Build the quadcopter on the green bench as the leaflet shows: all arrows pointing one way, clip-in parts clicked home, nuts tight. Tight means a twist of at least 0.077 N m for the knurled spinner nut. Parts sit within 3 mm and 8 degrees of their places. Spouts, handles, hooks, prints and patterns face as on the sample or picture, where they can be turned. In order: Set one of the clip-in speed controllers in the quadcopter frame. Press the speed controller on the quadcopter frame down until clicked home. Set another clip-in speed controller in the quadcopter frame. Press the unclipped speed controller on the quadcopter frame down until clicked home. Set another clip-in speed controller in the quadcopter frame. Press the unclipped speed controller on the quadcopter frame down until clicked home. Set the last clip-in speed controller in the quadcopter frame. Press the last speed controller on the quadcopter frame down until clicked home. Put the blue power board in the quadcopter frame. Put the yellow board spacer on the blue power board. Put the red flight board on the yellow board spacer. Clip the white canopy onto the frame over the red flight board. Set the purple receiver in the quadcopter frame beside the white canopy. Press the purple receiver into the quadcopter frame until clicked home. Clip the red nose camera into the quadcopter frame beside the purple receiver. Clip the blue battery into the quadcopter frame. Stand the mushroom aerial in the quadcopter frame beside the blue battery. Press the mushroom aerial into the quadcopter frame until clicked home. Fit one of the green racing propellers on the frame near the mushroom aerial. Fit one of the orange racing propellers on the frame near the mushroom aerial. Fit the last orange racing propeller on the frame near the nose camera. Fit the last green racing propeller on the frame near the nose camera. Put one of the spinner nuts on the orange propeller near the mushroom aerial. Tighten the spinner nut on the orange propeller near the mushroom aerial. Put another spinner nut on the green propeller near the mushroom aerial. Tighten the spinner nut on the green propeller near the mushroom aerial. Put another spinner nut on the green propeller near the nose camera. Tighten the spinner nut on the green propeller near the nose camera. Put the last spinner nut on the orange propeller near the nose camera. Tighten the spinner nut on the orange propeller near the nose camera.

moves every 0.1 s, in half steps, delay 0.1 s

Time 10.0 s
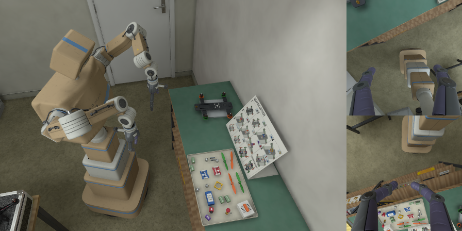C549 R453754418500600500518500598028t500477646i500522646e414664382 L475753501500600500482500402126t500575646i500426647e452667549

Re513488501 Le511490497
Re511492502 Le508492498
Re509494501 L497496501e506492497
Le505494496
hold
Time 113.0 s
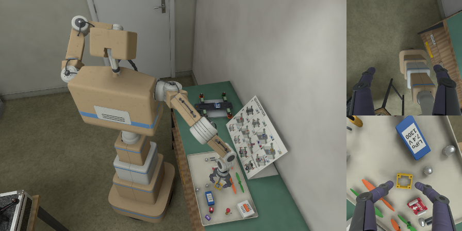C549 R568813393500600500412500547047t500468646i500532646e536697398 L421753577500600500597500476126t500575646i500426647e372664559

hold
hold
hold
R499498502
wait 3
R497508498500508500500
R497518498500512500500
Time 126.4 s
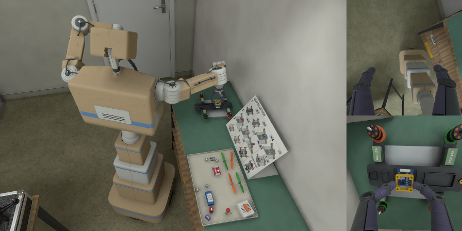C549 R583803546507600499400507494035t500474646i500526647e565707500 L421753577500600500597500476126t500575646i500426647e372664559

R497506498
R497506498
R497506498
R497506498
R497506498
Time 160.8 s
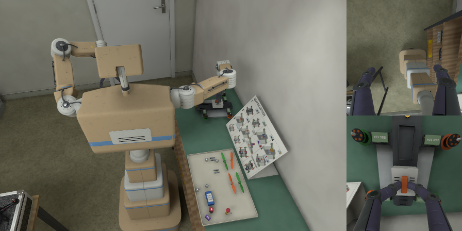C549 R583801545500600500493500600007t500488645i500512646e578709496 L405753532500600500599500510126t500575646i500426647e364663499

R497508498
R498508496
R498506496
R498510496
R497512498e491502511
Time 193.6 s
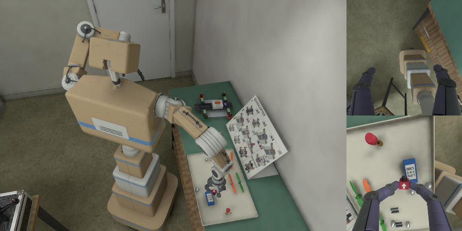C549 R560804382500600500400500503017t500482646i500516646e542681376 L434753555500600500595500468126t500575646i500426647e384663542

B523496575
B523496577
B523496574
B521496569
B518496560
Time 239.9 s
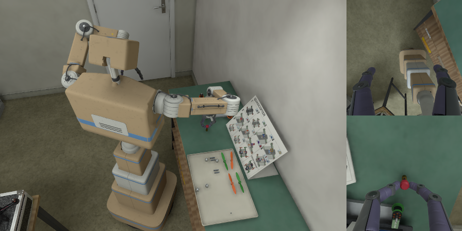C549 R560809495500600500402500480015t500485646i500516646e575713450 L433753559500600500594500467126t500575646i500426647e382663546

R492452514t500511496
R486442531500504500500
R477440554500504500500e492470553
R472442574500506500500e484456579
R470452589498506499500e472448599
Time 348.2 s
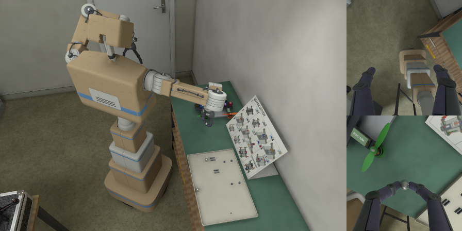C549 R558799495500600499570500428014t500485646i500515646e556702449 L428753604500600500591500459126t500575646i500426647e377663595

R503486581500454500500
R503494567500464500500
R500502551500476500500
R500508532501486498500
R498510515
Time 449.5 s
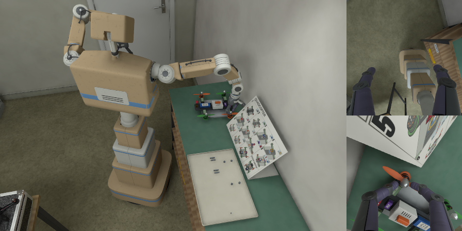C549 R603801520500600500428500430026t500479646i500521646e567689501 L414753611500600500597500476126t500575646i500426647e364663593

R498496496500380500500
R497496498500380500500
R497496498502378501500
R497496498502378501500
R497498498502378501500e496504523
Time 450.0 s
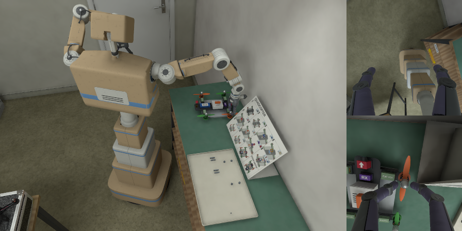C549 R603802520499600500530500405026t500479646i500521646e565686510 L414753611500600500597500476126t500575646i500426647e364663593

R497498501500376500500e498506515
R498498499501380498500t500504500i500496500
R498496499501380498500
R497496498500386500500t500504500i500496500
R497496498500428500500t500504500i500496500
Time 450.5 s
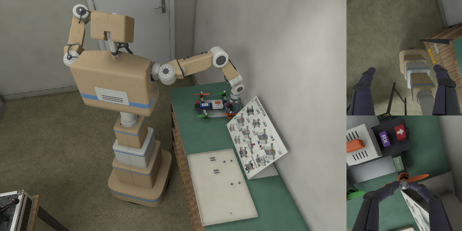C549 R603802520500600500599500484019t500482646i500518646e564687516 L414753610500600500597500476126t500575646i500426647e364663593

R497496498500472500500t500499500i500496500
Ri500495500
Rt500505499i500494498
R497498498500510500500t500510497i500487495
R497496498500550500500t500514495i500482491
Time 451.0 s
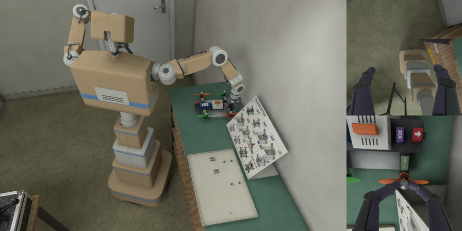C549 R603802520500600500600500506016t500483646i500515647e564687519 L414753610500600500597500476126t500575646i500426647e364663593

R497496498502594501500
R497496498502616501500t500513495i500481492
R497496498500622500500
R497496498498620499500
R497496498498622499500
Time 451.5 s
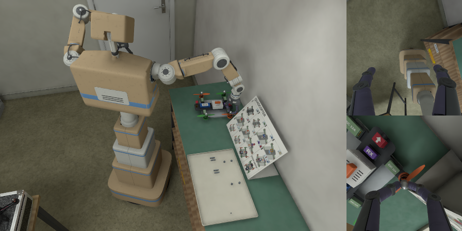C549 R603802520499600500568500426014t500485646i500515646e565686512 L414753610500600500597500476126t500575646i500426647e364663593

R497496498501618498500
R497496498501620498500
R496496500500622500500
R496496500500622500500
R496496500500620500500
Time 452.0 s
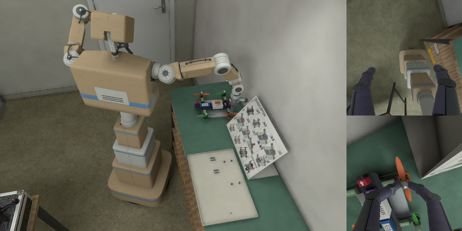C549 R603802520500600500466500406014t500485645i500515646e567689503 L414753610500600500597500476126t500575646i500426647e364663593

R496496500500622500500
R496496500500620500500
R495496501501618498500
R495496501501618498500
R496496500500620500500
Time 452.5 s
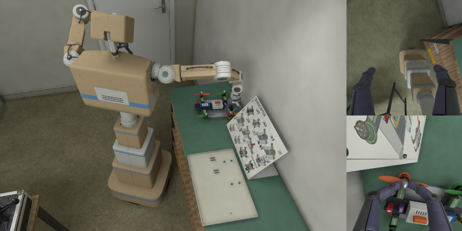C549 R603802520500600500401500486013t500485646i500515646e568694495 L414753610500600500597500476126t500575646i500426647e364663593

R497496501500622500500
R497496501501622498500
R497496501501620498500
R497496501501618498500
R497496501500622500500
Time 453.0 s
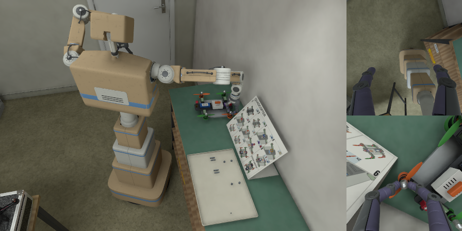C549 R603802520500600500443500582013t500484646i500514646e568700491 L413753610500600500597500476126t500575646i500426647e364663593

R497496501500620500500
R498496499501620498500
R498496499501622498500
R498496499501622498500
R498496499501622498500
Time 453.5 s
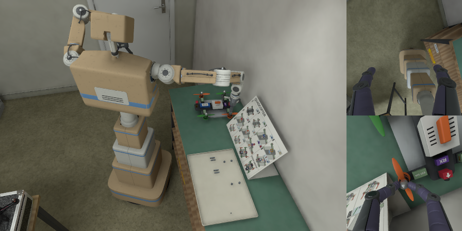C549 R603802520500600500546500589013t500484646i500514646e568701490 L414753610500600500597500476126t500575646i500426647e364663593

R497496498501622498500
R497496498500612500500t500510496i500487495
R497496498500574500500t500503499i500495499
R497496498500534500500t500499500i500501500
R497494498500500500500t500497500i500503500
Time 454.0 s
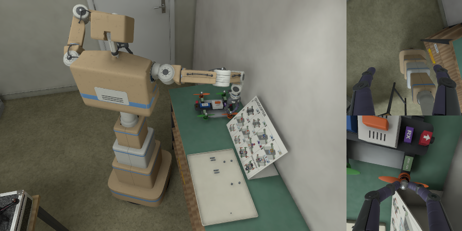C549 R603802520500600500598500521015t500483646i500515647e568702490 L414753611500600500597500476126t500575646i500426647e364663593

R498492496500476500500t500495500i500504500
R498492496501436498500
R496494495501400498500t500498500i500503500
R495496497500380500500i500502500e501486510
R495496497500378500500i500502500
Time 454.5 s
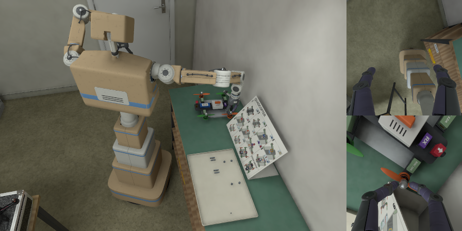C549 R603802520500600500575500566025t500478646i500520647e568702489 L414753610500600500597500476126t500575646i500426647e364663593

R497494498500376500500
R496494495500378500500
R496494495500378500500
R495494497500376500500
R495494497500376500500
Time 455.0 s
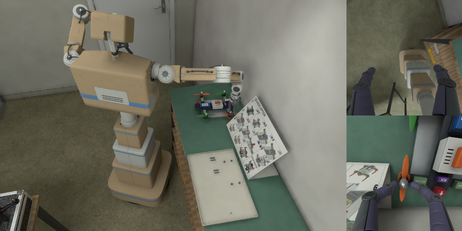C549 R603802520500600500474500597026t500478646i500521647e568698492 L414753610500600500597500476126t500575646i500426647e364663593

R495494497500378500500
R496494495500378500500
R498494496500378500500e497472533
R498494496500380500500
R497496498500380500500
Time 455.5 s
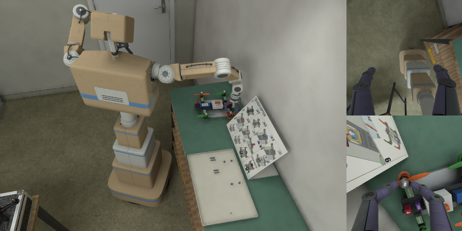C549 R603802520500600500402500520026t500479646i500521647e568692498 L414753610500600500597500476126t500575646i500426647e364663593

R497496498502378501500
R497496498502378501500
R497496498501378498500
R497496498501376498500
R497494498500380500500
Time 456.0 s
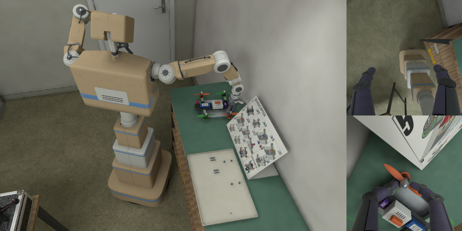C549 R603802520500600500438500422026t500479646i500521647e566687506 L414753610500600500597500476126t500575646i500426647e364663593

R497496498500376500500
R497496498500378500500
R497496498500378500500e498504515
R497496498500380500500e502506501
R498498499502376501500e502508501
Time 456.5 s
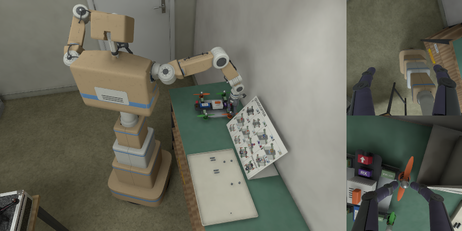C549 R603802520500600499542500409026t500479646i500521647e565686513 L414753611500600500597500476126t500575646i500426647e364663593

R499498497500376500500
R498496499500378500500t500505500i500495500
R497498498500378500500
R497498498500386500500t500505500i500494500
R497496498500428500500t500505500i500494500
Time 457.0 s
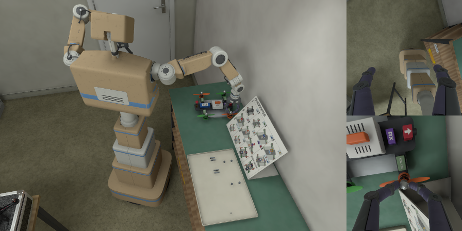C549 R603802520500600500600500498018t500483646i500518647e564687518 L414753611500600500597500476126t500575646i500426647e364663593

Rt500503499i500496498
Rt500507497i500488495
Rt500512495i500482492
R498496499500508500500t500513494i500481491
R499496497500548500500t500514495i500481492
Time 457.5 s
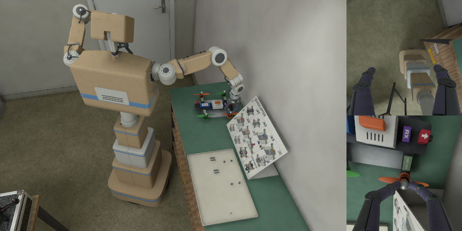C549 R603802520500600500598500518015t500484646i500515646e563688521 L414753610500600500597500476126t500575646i500426647e364663593

R498496496500594500500
R498496496501616498500t500514494
R497496498501622498500
R497496498500622500500
R497496498500622500500
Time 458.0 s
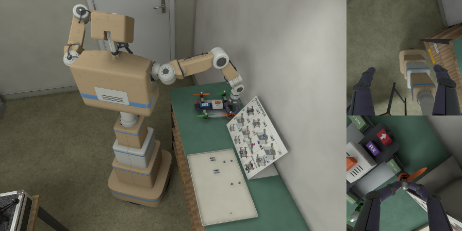C549 R603802520500600500576500435014t500485646i500515646e565687514 L414753610500600500597500476126t500575646i500426647e364663593

R495494497500620500500
R495494497500624500500
R495496497500622500500
R497496498500622500500
R494494499500622500500
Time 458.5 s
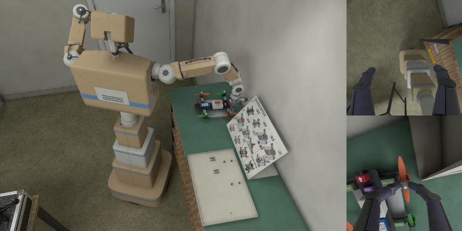C549 R603803520500600500476500403014t500485646i500515646e567688504 L414753610500600500597500476126t500575646i500426647e364663593

R494494499500622500500
R496496500500622500500
R496496500500622500500
R496494500498622499500
R495494501500624500500
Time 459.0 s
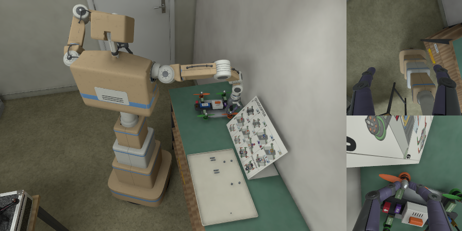C549 R603803520500600500403500478014t500485646i500515646e568693496 L414753610500600500597500476126t500575646i500426647e364663593

R496496500501622498500
R496496500501622498500
R497494501501620498500
R497494501500622500500
R497496501500620500500
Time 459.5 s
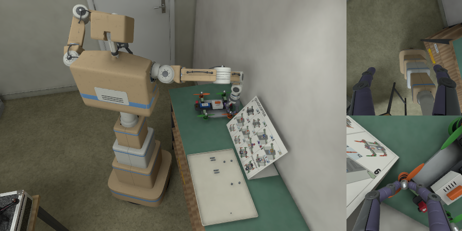C549 R603803520500600500436500577014t500484646i500515646e568699491 L414753610500600500597500476126t500575646i500426647e364663593

R497496501501622498500
R497494501501622498500
R497494501501624498500
R498496499501622498500
R498496499501622498500
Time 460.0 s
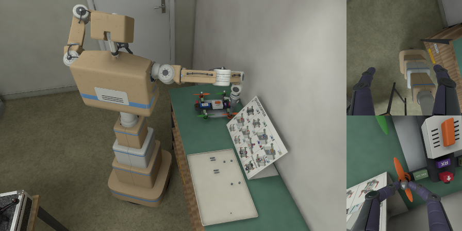C549 R603803520500600500540501591014t500484646i500515646e568701491 L414753610500600500597500476126t500575646i500426647e364663593

R498496499501622498500
R498496499500612500500t500510496i500486494
R498496499500578500500t500503499i500495499
R497494498500534500500t500499500i500501500
R498494496501500498500t500497500i500503500
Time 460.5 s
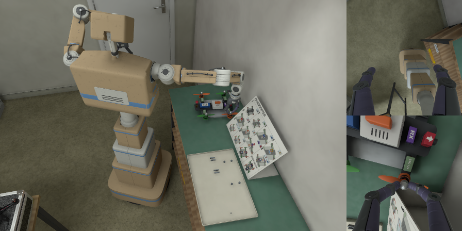C549 R603803520500600500597501526016t500483646i500515647e568702491 L414753611500600500597500476126t500575646i500426647e364663593

R498492496501476498500t500496500i500505500
R498492496500436500500
R495494497500400500500
R495494497500384500500e501484510
R495494497500380500500t500499500i500501500
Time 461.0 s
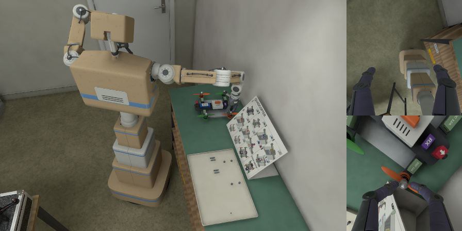C549 R603802520500600500571500570025t500479646i500521647e568702490 L414753611500600500597500476126t500575646i500426647e364663593

R495494497500378500500
R496496495500380500500
R498494496500378500500
R497494498500380500500
R495494497500380500500
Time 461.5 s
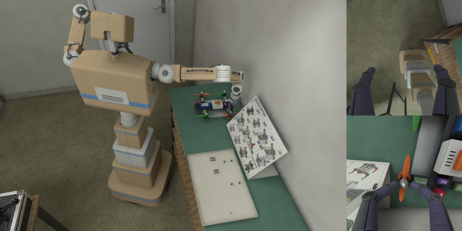C549 R603802520500600500470500595026t500478646i500521647e568698493 L414753610500600500597500476126t500575646i500426647e364663593

R495494497500380500500
R498494496501380498500
R496496495500380500500e498478531
R497496498500378500500
R495496497500380500500
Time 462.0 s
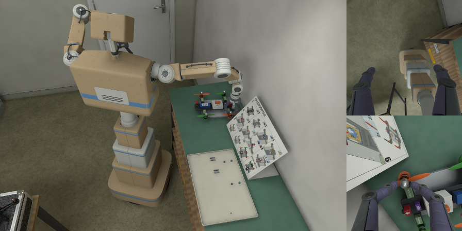C549 R603802520500600500402500518026t500478646i500521647e568692498 L414753610500600500597500476126t500575646i500426647e364663593

R497496498502380501500
R497496498502380501500t500505500i500495500
R497498498500378500500
R497498498501386498500t500505500i500495500
R497496498501426498500t500505500i500495500
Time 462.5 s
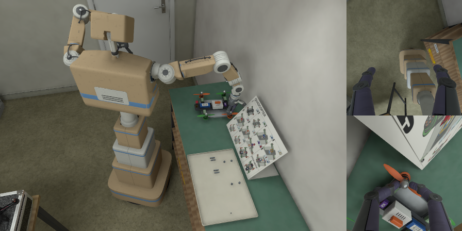C549 R603803520500600500438499421019t500482646i500518647e567688506 L414753610500600500597500476126t500575646i500426647e364663593

Rt500503499i500495498
R499496497500496500500t500507497i500488495
Rt500511495i500482492
Rt500512495i500481492
Rt500513495i500481492
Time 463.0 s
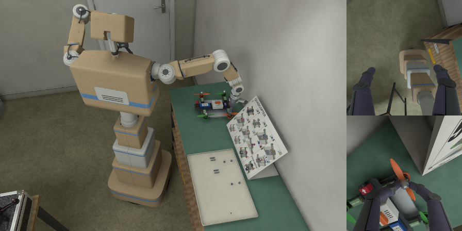C549 R603803520500600500457500410014t500485646i500515646e566687508 L414753610500600500597500476126t500575646i500426647e364663593

hold
R497494498500524500500t500514494i500478490
R497494498500568500500t500515494i500477490e502506492
R498494499501600498500
R497494498501610498500
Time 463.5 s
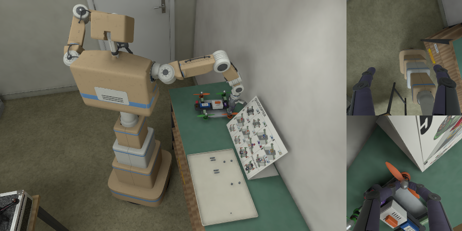C549 R603803520500600500431500427013t500485646i500515646e566688507 L414753611500600500597500476126t500575646i500426647e364663593

R497494498500612500500
R497494498500610500500
R497494498500610500500
R497494498500610500500
R497494498500610500500
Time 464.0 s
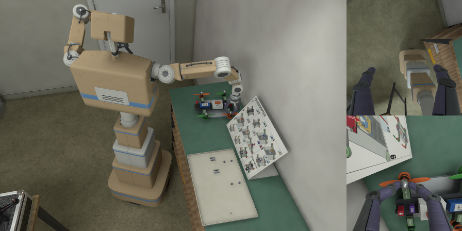C549 R603803520500600500402500519013t500485646i500515646e567691499 L414753610500600500597500476126t500575646i500426647e364663593

R497494498500610500500
R497494498500596500500
R497494498500574500500
R495494497500556500500
R495494497500550500500
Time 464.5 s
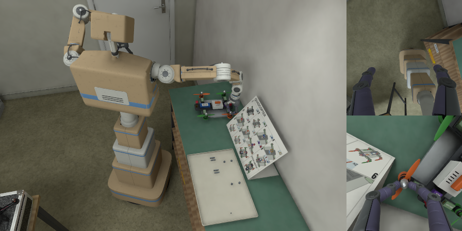C549 R603803520500600500448500586014t500485646i500515646e568696494 L414753610500600500597500476126t500575646i500426647e364663593

R493494496500542500500
R492494498500528500500
R495494497500492500500
hold
hold
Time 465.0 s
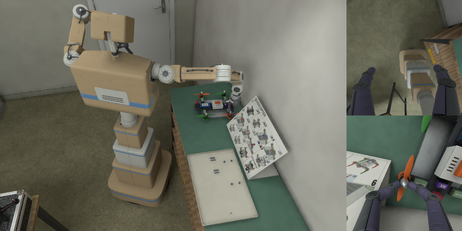C549 R604803520500600500465500594013t500485646i500514646e568697493 L414753610500600500597500476126t500575646i500426647e364663593

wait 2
Rt500511495i500485493
Rt500503499i500495499
Rt500499500i500501500
R495490497t500497500i500503500
R496478495t500495500i500505500
R496464495501500498500t500499500i500501500
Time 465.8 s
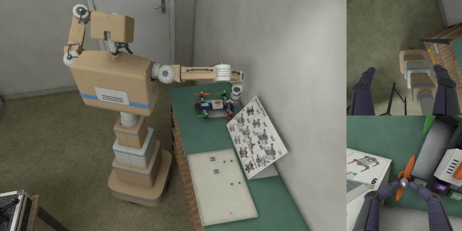C549 R604802520500600500464500593019t500481646i500517647e568697493 L414753611500600500597500476126t500575646i500426647e364663593

R493448496t500493500i500508500e496476479
R489440491t500482500i500519500e494456483
R478446475e490444478
R464464458t500489499
R449478437
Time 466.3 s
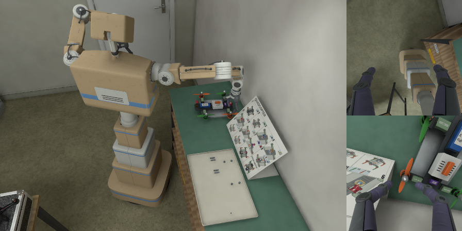C549 R601791518501600500463500593054t500464647i500535647e567689488 L414753611500600500597500476126t500575646i500426647e364663593

R437484421
R428486413i500501500
R426486412
R430488422
R440490432
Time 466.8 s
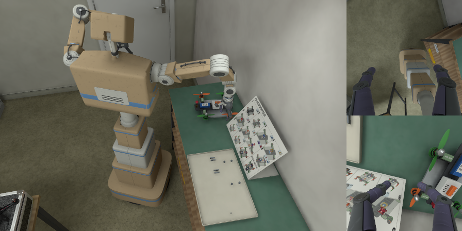C549 R585787498501600500464500593059t500461646i500537647e559672477 L414753610500600500597500476126t500575646i500426647e364663593

R453492447501500503500
R462492454
R473492468
R480494479
R488496488
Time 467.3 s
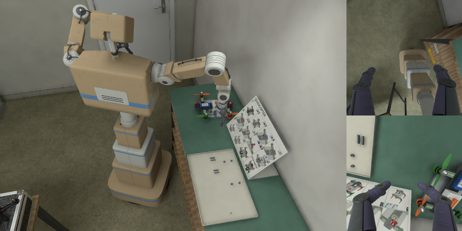C549 R575786486500600501464499593059t500461646i500538647e553665471 L414753610500600500597500476126t500575646i500426647e365663593

hold
hold
hold
hold
hold
